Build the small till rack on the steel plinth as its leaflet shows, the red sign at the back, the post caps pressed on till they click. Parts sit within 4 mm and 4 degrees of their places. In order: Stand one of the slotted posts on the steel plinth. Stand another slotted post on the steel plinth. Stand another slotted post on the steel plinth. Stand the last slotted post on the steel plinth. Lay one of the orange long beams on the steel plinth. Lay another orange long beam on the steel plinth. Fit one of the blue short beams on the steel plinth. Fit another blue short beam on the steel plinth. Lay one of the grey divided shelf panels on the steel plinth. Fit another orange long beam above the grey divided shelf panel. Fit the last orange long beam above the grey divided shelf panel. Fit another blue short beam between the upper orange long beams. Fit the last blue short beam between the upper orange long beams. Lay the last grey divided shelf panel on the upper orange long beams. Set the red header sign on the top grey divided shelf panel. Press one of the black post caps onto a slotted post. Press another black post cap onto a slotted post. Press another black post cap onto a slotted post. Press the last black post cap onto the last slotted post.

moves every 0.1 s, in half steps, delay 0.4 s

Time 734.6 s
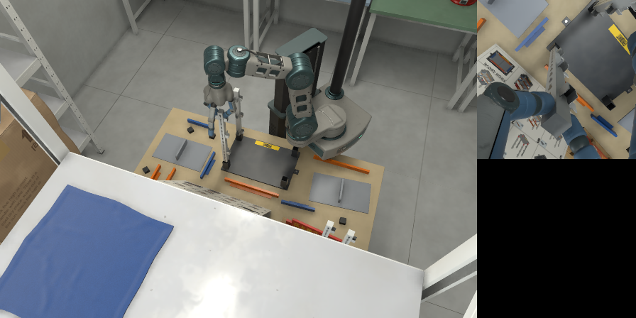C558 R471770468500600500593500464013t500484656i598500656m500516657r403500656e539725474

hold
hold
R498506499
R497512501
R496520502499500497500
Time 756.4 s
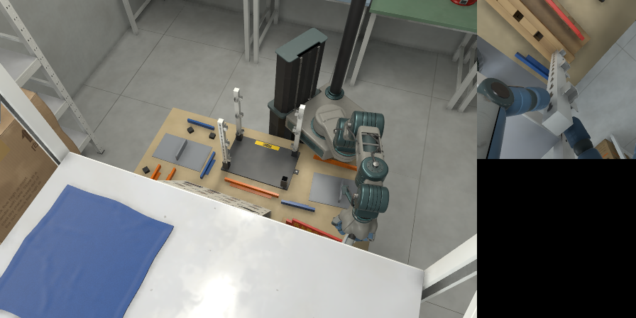C558 R576784352500600500589500454024t500478657i624500638m500522657r376500638e589735421

Rt500511493i496500503m500481489r503500503
Rt500518488i493500506m500471480r506500505
Rt500520488m500470479r507500506
Ri493500505r507500506
Ri493500505r507500505
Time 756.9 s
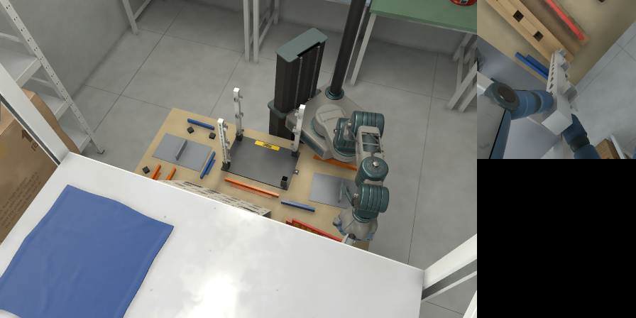C558 R576784352500600500589500454016t500482657i624500638m500517658r376500638e589735421

Ri493500505r507500505
R499488502i493500505r507500505
R499476502i493500505r507500505
R500466500i493500504r507500505
R502462501i493500504r504500503
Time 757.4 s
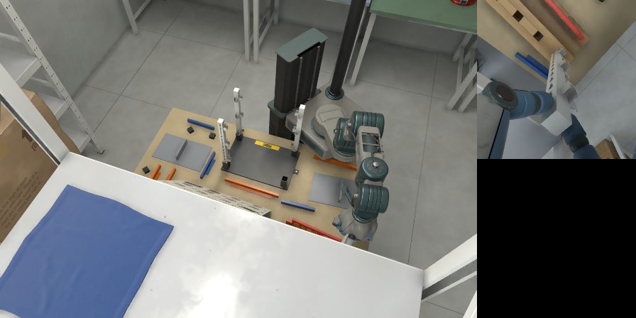C558 R576784352500600500589500454013t500483656i614500646m500516657r386500646e589735421

R502460501i493500504r501500500
R500460500i492500504r497500498
R500468500
R500480500
R502490501
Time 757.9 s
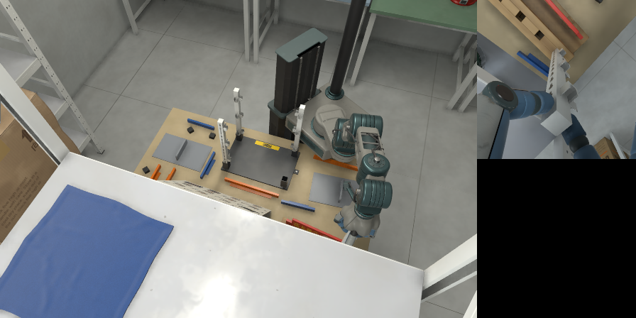C558 R576777352500600500589500454013t500483656i604500652m500516657r394500652e588736420

R500496500
hold
hold
R499498502500502500500
R498498503500504500500
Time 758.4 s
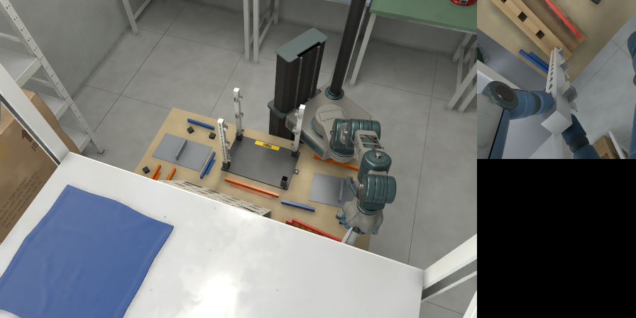C558 R576771352500600500589500454013t500483656i598500656m500516657r392500651e586738416

R496496507500508500500
R493494510500514500500
R489490517500522500500
R485488523500530500500
R479484532500540500500
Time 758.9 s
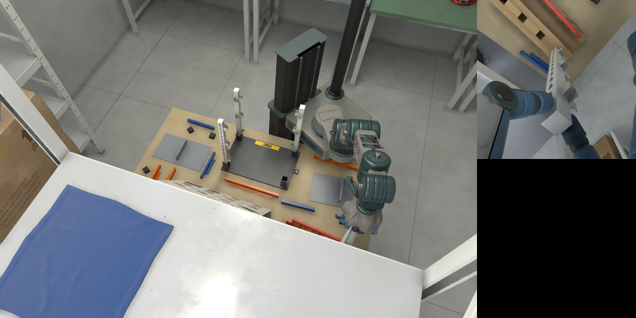C558 R576771352500600500588500452013t500483656i598500656m500516657r392500651e586738416

R476482540500548500500
R473480545502554501500
R474480547502560501500
R475482548500562500500
R477484550500564500500
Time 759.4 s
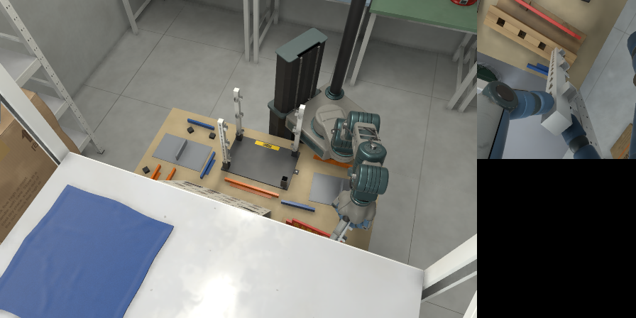C558 R571768358500600500571500429013t500483656i597500656m500516657r392500651e586735421

R478484548500564500500
R480486544502564501500e513492528
R483488544503564499500e515494524
R486490543500564500500e513492528
R484492542500564500500
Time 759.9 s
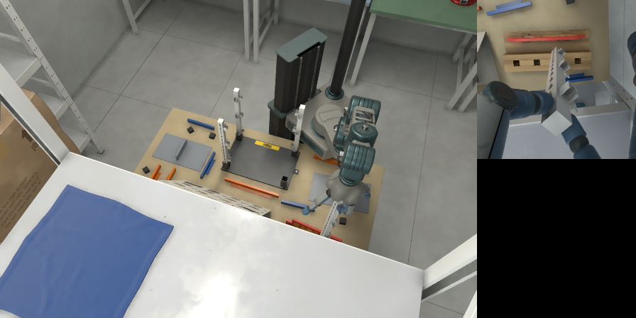C558 R565763371500600499521500402013t500483656i597500656m500516657r392500651e587730432

R485492541500564500500
R486494539502564501500
R485494541502564501500
R485494541500566500500
R484494539501566498500
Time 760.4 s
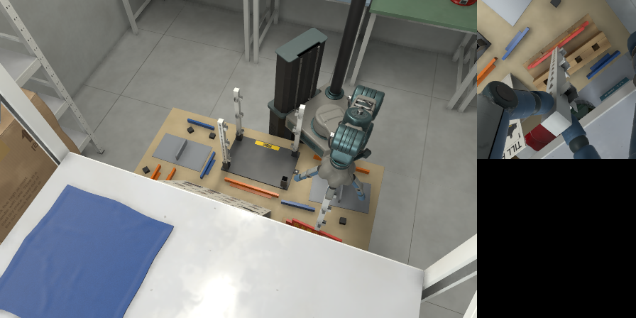C558 R560761383500600499461500408013t500483656i597500656m500516657r392500651e590727440

R484494539501566498500
R484496539502566501500
R483496541502566501500
R481498540500566500500
R478498541500566500500
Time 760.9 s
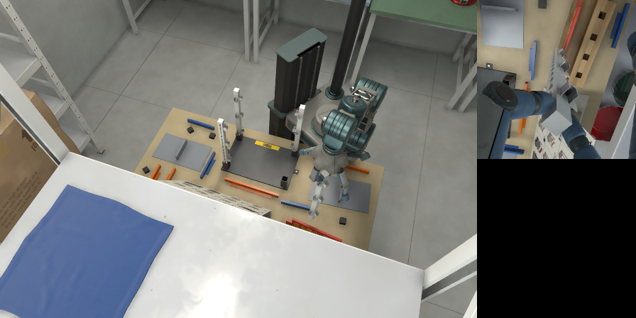C558 R556760394500600500415500448013t500483656i597500656m500516657r392500651e593726446

R477498542502566501500
R478498545502568501500
R475498546500568500500
R474500550500568500500
R474502550502568501500
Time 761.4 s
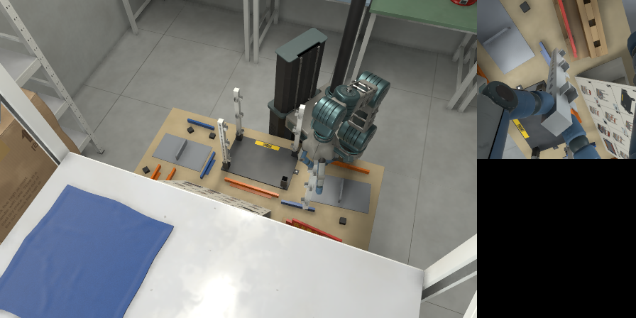C558 R551759405500600500400500508013t500483656i597500656m500516657r392500651e595725452

R475502553502570501500
R476502554500570500500
R477504557500570500500
R477506557502568501500
R478506555502568501500
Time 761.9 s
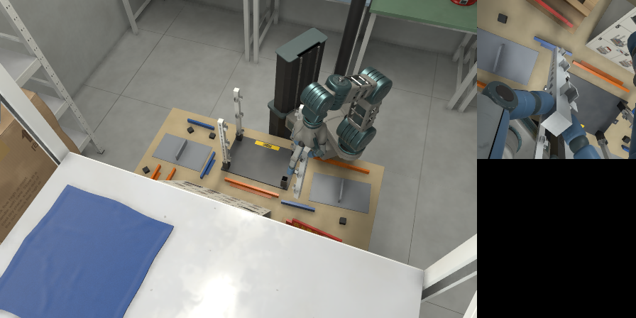C558 R544760418500600500426500567013t500483656i597500656m500516657r392500651e597725455

R482506553502566501500
R485508548500562500500
R490510541500558500500t500519490m500470480
R491512532503548499500
R493512524503540499500
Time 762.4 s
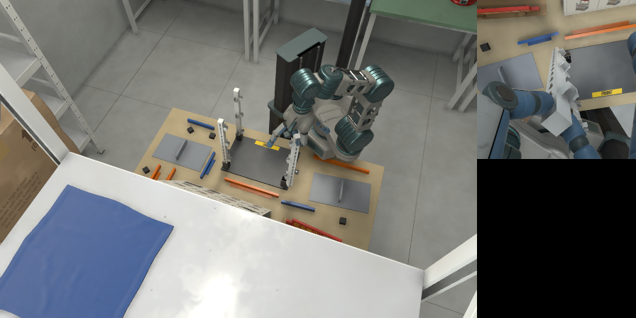C558 R538761433500600500482500598013t500483656i597500656m500516657r392500651e599725457

R496512517500530500500
R498510511500520500500
R498508506502510501500
R498506503502506501500
R501504503
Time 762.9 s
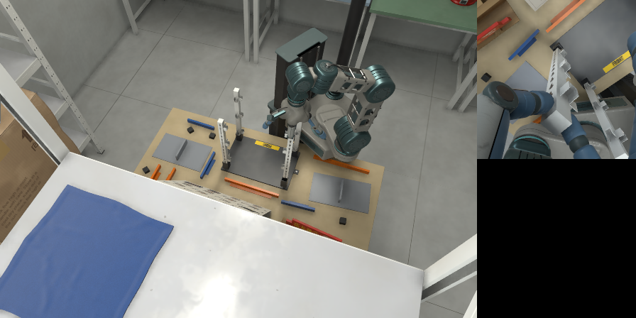C558 R535765442500600500529500596013t500483656i597500656m500516657r392500651e601725457

R502502501
hold
hold
R501502498
R502506497
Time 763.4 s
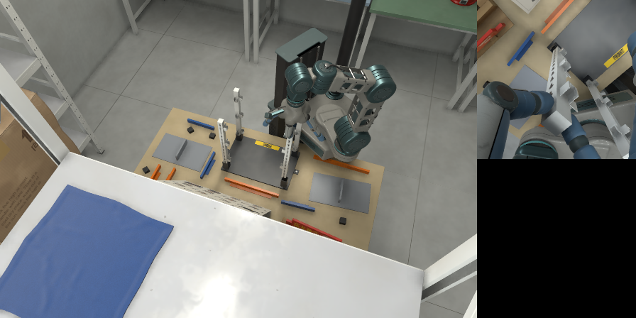C558 R535767443500600500537500593013t500483656i597500656m500516657r392500651e602725457

R502508497
R502508497
R502506497
R501506498
R501506498
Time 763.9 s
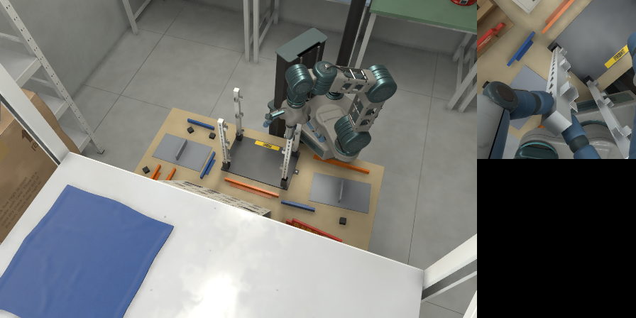C558 R535768443500600500536500593013t500483656i597500656m500516657r392500651e602725457

R500508500
R500510500
R500512500
hold
hold
